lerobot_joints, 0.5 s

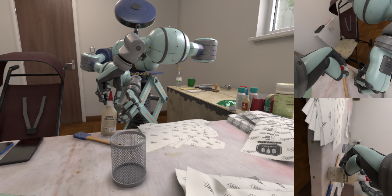R joints 82 -19 -110 77 -164 69 -144, 541 257 56, 79 -26 -55, 34 94 4, 0, tips 15 48 120, 23 54 124, 6 56 123, -10 43 56. L joints 85 55 -83 89 114 -66 -50, 564 241 130, 2 0 -100, -20 98 0, 16, tips 18 -32 124, 23 -62 125, 5 -64 125, -10 -43 56. Torso joints 282. Camera 1001 667 260, -83 -51 -20, -52 85 -1
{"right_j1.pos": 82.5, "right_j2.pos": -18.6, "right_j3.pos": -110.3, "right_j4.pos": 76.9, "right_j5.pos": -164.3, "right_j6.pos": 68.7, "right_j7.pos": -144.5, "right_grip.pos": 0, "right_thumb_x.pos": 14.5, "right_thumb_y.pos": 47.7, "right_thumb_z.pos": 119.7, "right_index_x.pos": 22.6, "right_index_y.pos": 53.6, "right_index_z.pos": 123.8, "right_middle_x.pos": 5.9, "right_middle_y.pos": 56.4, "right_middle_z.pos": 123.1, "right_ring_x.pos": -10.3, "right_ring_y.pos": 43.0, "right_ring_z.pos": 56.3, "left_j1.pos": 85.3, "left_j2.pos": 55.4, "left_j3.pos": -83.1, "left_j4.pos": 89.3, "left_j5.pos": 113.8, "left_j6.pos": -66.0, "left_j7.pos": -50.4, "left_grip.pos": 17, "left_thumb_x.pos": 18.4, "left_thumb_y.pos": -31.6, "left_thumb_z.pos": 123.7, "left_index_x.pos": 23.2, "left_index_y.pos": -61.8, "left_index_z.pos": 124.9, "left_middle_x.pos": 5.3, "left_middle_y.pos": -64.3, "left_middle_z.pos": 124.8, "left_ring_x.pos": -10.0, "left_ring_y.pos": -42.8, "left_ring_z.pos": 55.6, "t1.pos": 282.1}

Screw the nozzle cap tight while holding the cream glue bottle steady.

{"right_j1.pos": 91.6, "right_j2.pos": -21.9, "right_j3.pos": -120.4, "right_j4.pos": 83.4, "right_j5.pos": -163.7, "right_j6.pos": 69.2, "right_j7.pos": -138.1, "right_grip.pos": 58, "right_thumb_x.pos": 14.8, "right_thumb_y.pos": 11.8, "right_thumb_z.pos": 124.0, "right_index_x.pos": 23.4, "right_index_y.pos": 82.6, "right_index_z.pos": 124.8, "right_middle_x.pos": 6.0, "right_middle_y.pos": 81.9, "right_middle_z.pos": 125.1, "right_ring_x.pos": -10.2, "right_ring_y.pos": 40.6, "right_ring_z.pos": 65.3, "left_j1.pos": 85.4, "left_j2.pos": 55.4, "left_j3.pos": -83.3, "left_j4.pos": 89.2, "left_j5.pos": 113.4, "left_j6.pos": -66.2, "left_j7.pos": -50.0, "left_grip.pos": 1, "left_thumb_x.pos": 16.4, "left_thumb_y.pos": -55.6, "left_thumb_z.pos": 113.7, "left_index_x.pos": 22.2, "left_index_y.pos": -50.7, "left_index_z.pos": 120.8, "left_middle_x.pos": 5.3, "left_middle_y.pos": -50.9, "left_middle_z.pos": 119.8, "left_ring_x.pos": -10.0, "left_ring_y.pos": -42.6, "left_ring_z.pos": 55.6, "t1.pos": 281.7}
